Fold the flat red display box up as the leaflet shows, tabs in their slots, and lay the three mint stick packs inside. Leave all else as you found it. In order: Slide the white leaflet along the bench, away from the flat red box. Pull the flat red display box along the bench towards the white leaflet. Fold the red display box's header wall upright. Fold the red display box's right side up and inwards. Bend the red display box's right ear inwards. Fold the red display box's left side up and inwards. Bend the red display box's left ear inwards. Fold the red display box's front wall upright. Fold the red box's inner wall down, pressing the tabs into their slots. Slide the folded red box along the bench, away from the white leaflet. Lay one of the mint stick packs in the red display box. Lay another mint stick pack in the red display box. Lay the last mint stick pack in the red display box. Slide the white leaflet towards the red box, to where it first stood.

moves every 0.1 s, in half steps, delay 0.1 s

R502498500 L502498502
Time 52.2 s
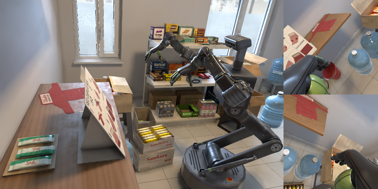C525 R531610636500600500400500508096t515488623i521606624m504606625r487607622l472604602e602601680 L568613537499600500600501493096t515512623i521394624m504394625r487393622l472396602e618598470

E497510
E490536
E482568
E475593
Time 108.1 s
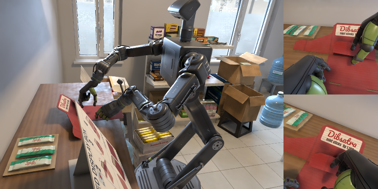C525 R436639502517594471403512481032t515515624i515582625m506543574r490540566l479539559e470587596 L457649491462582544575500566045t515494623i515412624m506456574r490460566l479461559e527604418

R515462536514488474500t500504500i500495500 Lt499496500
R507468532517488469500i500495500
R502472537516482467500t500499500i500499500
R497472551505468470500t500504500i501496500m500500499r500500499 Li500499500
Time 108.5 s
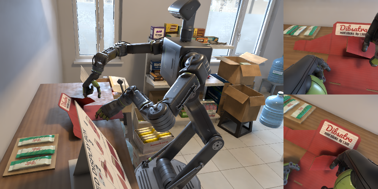C525 R441631510534592481408529476027t515518624i515577625m506543574r490540566l479539559e470581599 L457649491462582543575501566043t515492623i515411624m506456574r490460566l479461559e527604418

R494476564493458474500t500510499i501490499m500500497r500500497l500500498
R487482569487452477500t501517497i502484497l501500497
R479484565486452479500t499498500i499501500m500500501r500500501l500500501 Li499498500
R467484556488454479500l500500502 Lt498498501
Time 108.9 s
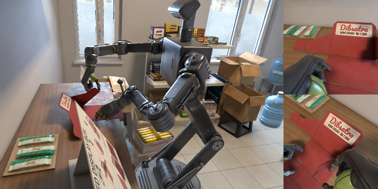C525 R440626523556583492426546451013t516527623i516567624m506543572r490540564l479539558e471580604 L457649491462582543575501566043t515491623i515411624m506456574r490460566l479461559e527604418

R460478540490458479500t499491502
R457472519493466484500m500500501
R458470503497474487500 Lt498499500i499498500
R474466488496472489500t500499500i500502500 Lt498499500
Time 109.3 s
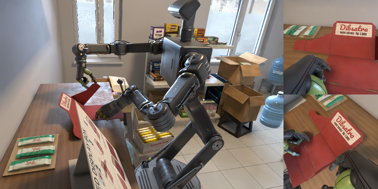C525 R432621532568573505451550429023t514520624i515573625m506543574r490540566l478539559e469579595 L457649491462582543575500566042t515491624i515411625m506456574r490460566l479461559e527604418

R499460467490466492500 Lt498500500
R515466460487468493500
R513482478493482496500 Lt497501500
Li500497500
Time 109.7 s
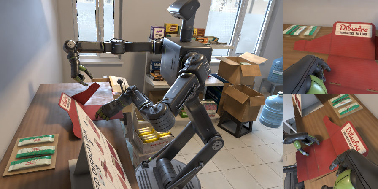C525 R430614527571569516472548417025t514519624i515575625m506543574r490540566l478539560e467574575 L457649491462582543575500566042t515491624i515412625m506456574r490460566l479461559e527604418

Li500496499
Lt497501499
Lt497502499i499497499
hold
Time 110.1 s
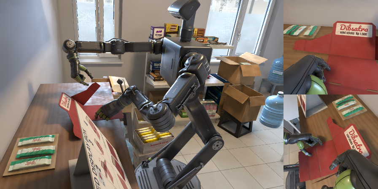C525 R431614526571569517474547416025t514519624i515575625m506543574r490540566l478539560e467573574 L457649491462582544575500566044t515491624i515409624m506456574r490460566l479461559e527604418

R502500500 Lt497502500
Li499499500
hold
R502498502
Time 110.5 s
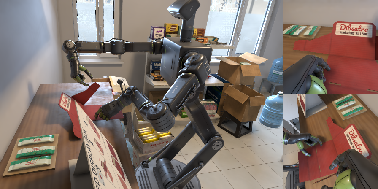C525 R431614526571569517474547416025t514519624i515575625m506543574r490540566l478539560e467573573 L457649491462582543575500566044t515492623i515410624m506456574r490460566l479461559e527604418

hold
R503500503t501501500
R513512505498500498500t501500500i500499500 Li499500501
R523526509499500494500t500501500i500498500
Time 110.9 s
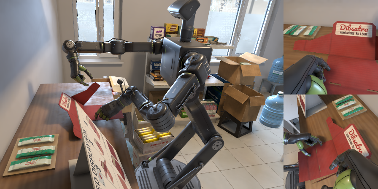C525 R431614526571569517474547416025t515519624i515575625m506543574r490540566l478539560e467573573 L457649491462582544575500566044t515492623i515410624m506456574r490460566l479461559e527604418

R526532510501500494500t500505499i500496500 Lt497502500
R527526508500502498500t500504500i500498500e503520544 Lt498502500
R522514503503508503500t501500500
R515506499507512506500t500504500i500495500m500500499r500500499l500500499
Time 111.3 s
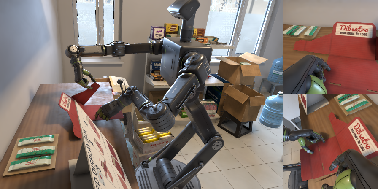C525 R436620528573567517474548416020t515523624i515573625m506543574r490540566l478539560e467579581 L457649491461582543575501566044t515493623i515411625m506456574r490460566l479461559e527604418

R507500495507514508500t500502500i500498500m500501500r499500500l501500500 Lt497502500
R505498495507514508500t500504500i500496500
R503496495507514508500t500503500i500496500m500500501r500500501 Lt497503500i500499499
R506496493507516508500t499504500i500492500
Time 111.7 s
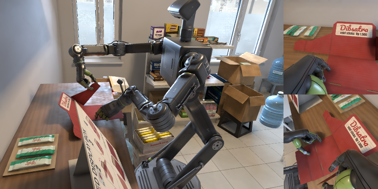C525 R437621527570570513464551422016t515526624i515569625m506544574r490540566l479539559e468579588 L457649491461582543575501566044t515492624i515410625m506456574r490460566l479461559e527604418

R506498491508518510500t500504500i500496500
R507500489512520513500t500508500i500496500
R507502485516526518500t500504500i500496500 Li499500500
R510506482520532523500t500503500
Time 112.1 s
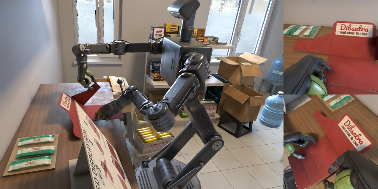C525 R438621524566575509449553433006t515532624i515563625m506543574r490540566l479539560e468578593 L457649491462582543575500566045t515493624i515410624m506456574r490460566l479461559e527604418

R510506482523536528500t500504500i501496500
R508506483525538526500t500500499i500499500
R504510491529540525500t501508498i501493498m500500499r500500499l500500499 Lt497503500
R501512496532540523500t502515495i502487495m500500497r500500497l500500497e492470470 Lt497504500
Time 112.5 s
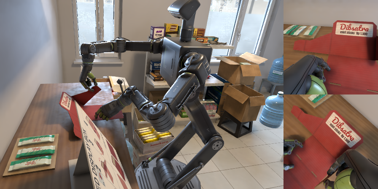C525 R439623520553585507424551459003t514533624i516559625m506543574r490540566l479539559e468575595 L457649491462582543575500566044t515493624i515410624m506456574r490460566l479461559e527604418

R500512500534540522500t503521492i503483493
R498512502536542520500i502487494m500500497r500500497l501500497
R497512503536542520500t504516494i502487495m500500497r500500497l501501497
R497512503535542520500t503514495m500500497r500500497 Li500500501
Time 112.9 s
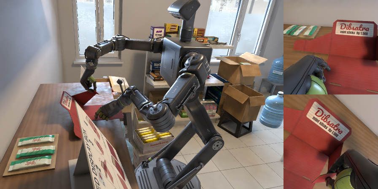C525 R438626520542589515410543497000t515540622i517553623m507544571r490540563l479539556e467569588 L457649491462582543575500566045t515493624i515410624m506456574r490460566l479461559e527604418

R496512507535542520500m500500497r500500497l500500498 Li499500501
R494512509535542520500t503515494i503486494m500500497r500500497l500500498 Lt496504500
R493512511535542520500m500500497l500500498 Lt497504500
R493514511535542520500
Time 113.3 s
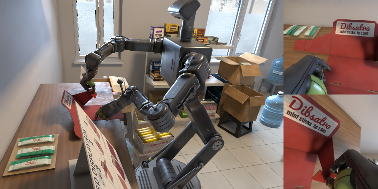C525 R437629522535590526410525535000t517540622i518552624m507544567r490540559l479540553e467568574 L457649491461582543575501566045t515494624i515411625m506456574r490460566l479461559e527604418

R493514511535540520500i500486494m500500497r500501498l500501499e515504423 Lt496504500
R492516510533538520500e520504420
R492510508520526513500e515506450 Li499500499
R497506503t509515494m500501499r499502499l500501499e507506485
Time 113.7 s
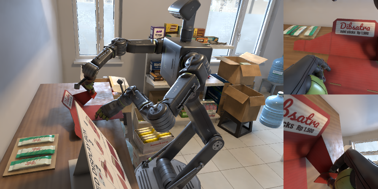C525 R435631524532587538422501563000t510541622i517551624m507544564r491541557l479541552e470569559 L457649491461581543575501566046t515494624i515411625m506456574r490460566l479461559e527604418

R505502497487486495500e490492525 Lt495504499
R515498489472468488500t511515494i502488494 Lt495505499
R518494485465460484500 Li499499500
R520492482463458484500
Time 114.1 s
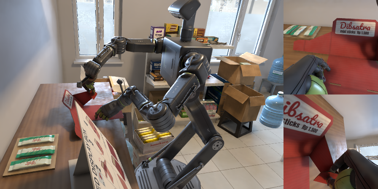C525 R437631522531589532415511552000t512541622i517552624m507545563r490542556l478542551e469567562 L457649491462582543575500566046t515495624i515411624m506456574r490460566l479461559e527604418

R520490482463456484500 Li500499500
R518490484465456484500t508512496i502490496r500501500
R512490490469460485500t503505499i501496499e497496561 Lt496505499
R509490496472464486500t500499500i500501500r500499500
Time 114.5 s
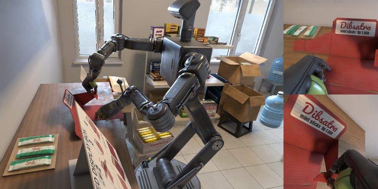C525 R440630518533592519406530518000t512541622i517552624m507545563r490543556l478542551e467566576 L457649491462582543575500566047t515495624i515411624m506456574r490460566l479461559e527604418

R506488501476470489500t500497500i499503500r500499500
R505490505480472489500t501500500i500499500 Lt497504500
R503488507482474488500t501499500i500501500
R497484503483476486500t500496500i499505500m500500501
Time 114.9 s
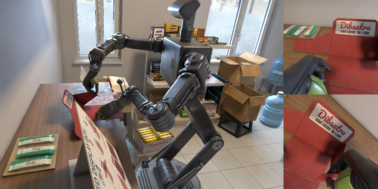C525 R441628518538592512408539491000t512539622i517554624m507545563r490542556l478542551e467566587 L457649491462582543575500566048t515496624i515411624m506456574r490460566l479461559e527604418

R482472500487482485500t502482501i498518500m500499505r500498503l500499501 Lt496503499
R466460497495490485500t502491502i498510501m500499504r500499506l501498505
R461454493500494484500t502488502i499512501m500499507l500499504
R463456492500496482500r500500503l500499503 Lt496503500
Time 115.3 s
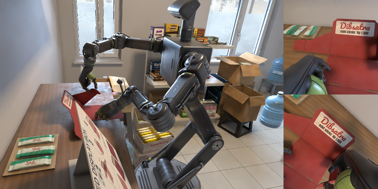C525 R436621517547588511415548477013t514527624i515567625m507544567r490540560l479540554e467567589 L457649491462582543575500566049t515497623i515410624m506456574r490460566l479461559e527604418

R476470497m500500505r500500502l500500502
R492488500501498496500t501497500r500500502
Rm499500502r500500502l501500502 Lt496502500
Rr500500502
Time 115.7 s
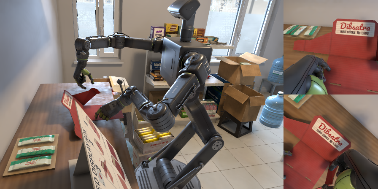C525 R432616516553584512420554476021t515521625i515573625m507543573r490541563l478540557e467565582 L457649491462582543575500566049t515497624i515411624m506456574r490460566l479461559e527604418

R505496503498502502500t500498500i500502500m500500501r500500502l500500502 Lt495502500i499499501
R521470517492510508500l500500502
R542444534486520515500t500497500i500503500e509470588
R558458542481530522500
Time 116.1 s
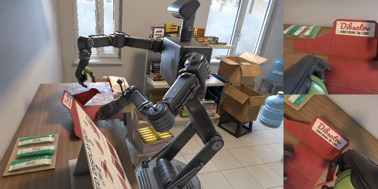C525 R435612518550587506416550478024t515519625i515574625m506543574r490540566l478540559e467564586 L457649491461581543575500566049t515497624i515411625m506456574r490460566l479461559e527604418

R569494538476538525500 Lt496501499
R574530529472542526500t500497500i500503500 Li500499499
R577556523469544528500t500498500i500501500
R580570520469544530500t500495500i500504500
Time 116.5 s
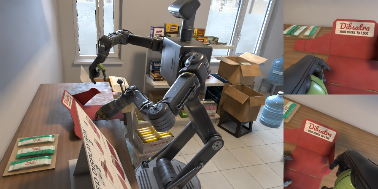C525 R449613524529593478404529496028t515517625i515577625m506543574r490540566l478540559e472563609 L457649491462582543575500566049t515496624i515410625m506456574r490460566l479461559e527604418

R580570518469544530500t500498500i500502500
R571572512468546532500t500495500i500505500 Lt496501500
R557576502468546532500t500498500i500502500
R531578490469542528500t500495500i500505500e502600462
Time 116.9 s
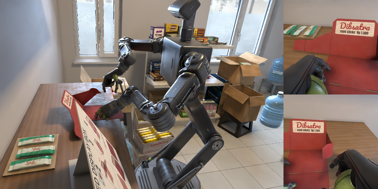C525 R463629527496588452403509525035t515512625i515581625m506543574r490540566l478540559e477577619 L457649491462582543575500566049t515496624i515410624m506456574r490460566l479461559e527604418

R507576479474536525500e508602455 Li500501500
R494562480482524518500e518588467
R492544488e519556488
R493530496e511526496
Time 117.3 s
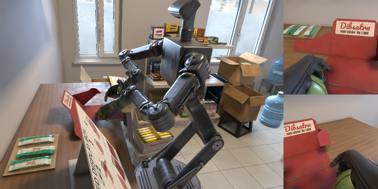C525 R464644523472577442410500545040t514509625i515585625m506543574r490540566l478540559e479598611 L457649491462582544575500566049t515497624i515410624m506456574r490460566l479461559e527604418

R494524499e505510497 Lt497501500i500498501
R498520500500500500500e506512499 L506502499t497506500i499494501
R500516500e510516502 L509494496t497508500
R502512500e508514502 L510476484498502498500t498507500i499494501
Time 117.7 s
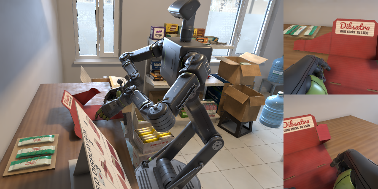C525 R463649523471576442411500545041t516508625i515585625m506543574r490540566l478540559e481602611 L457649491462582543575500566053t514500624i515407625m506456574r490460566l479461559e527604418

L506454473497508493500t500503500i500498500
Rt498501500i499500500 L495446460494520482500t503498500i501501500
L483450447491534467500t503499501i501499500e505408458
L474452441491544459500t502492501i501505501m500500499
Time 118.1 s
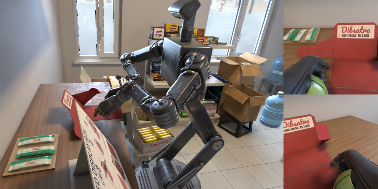C525 R463649523471576442411500545040t517508624i516585625m506543574r490540566l478540559e482604611 L458640484475587544581494558058t514503624i515404625m506456574r490460566l479461559e529596413

Rt497501500 L470452440491546459500t501500500i500499500m500501500
L469452444491546459500t500496500i500505500
Rt496501500i498500500 L471454444491546457500t500503499i500498499m500500501
L473456447491548457500
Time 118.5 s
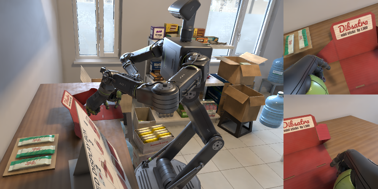C525 R463649523471576442411500545041t517508624i516585625m506543574r490540566l478540559e482604611 L453631471517591539591470530053t515500625i515407626m506457574r490460566l479461559e527579409

L473458447491548459500
L466466449490544463500
Rt496501500 L457478454492536470500
Ri499499500 L452488457493528476500
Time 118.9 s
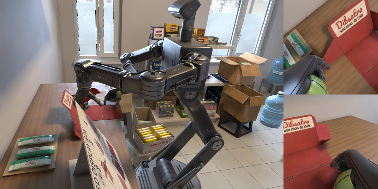C525 R463649523471576442411500545041t516508624i515585625m506543574r490540566l478540559e482604611 L447622459553582522584445504057t515502624i515404625m506456575r490460566l479461559e515572418

L451498464495516487500
L451508473497506495500
L450516477498502500500
L461514481
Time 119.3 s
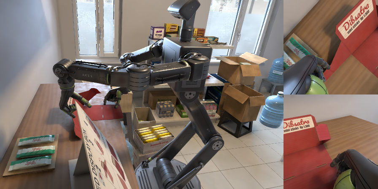C525 R462649523471576442411500545041t516508624i515585625m506543574r490540566l478540559e482604611 L437623452562577514578437496057t515503624i515404625m506456575r490460566l479461559e502570433

Rt495502499 L482506490
hold
hold
hold
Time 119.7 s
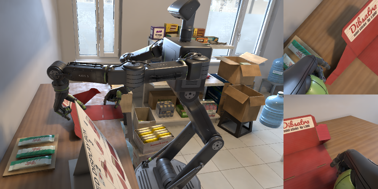C525 R462649523470576442411500545041t516508624i515585625m506543574r490540566l478540559e482604611 L433624451562577514578438496057t515503624i515404625m506456575r490460566l479461559e497571442

hold
Rt495502500
L500500500
hold
L502500500
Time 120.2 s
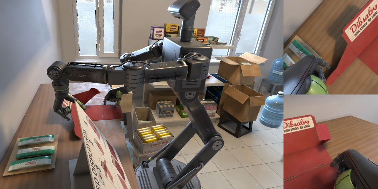C525 R463649522470576442411500545041t516508624i515585625m506543574r490540566l478540559e482604611 L433624450562577514578438497057t515503624i515404625m506456575r490460566l479461559e497571442

Rt494503500
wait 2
Lt500501500i500499500
Lt500504500i500496500
Rt495503500 Lt500507500i500493499
Lt500508499i500493499
Rt496503500 Li500495499
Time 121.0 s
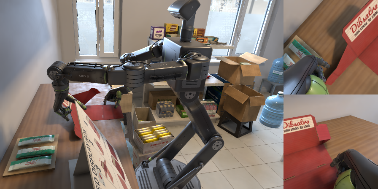C525 R463649522471576442411500545041t515508624i515585625m506543574r490540566l478540559e482604611 L433624451562577514578438497066t515509624i515398625m506456575r490460566l479461559e497571442

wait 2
Rt497502500
L502500500t500498501i500503501
L504512501t500495502i500505502m500500499
Rt498502500i499498499 L508526500t500497501i500503501
L510532500t500496501i500503501
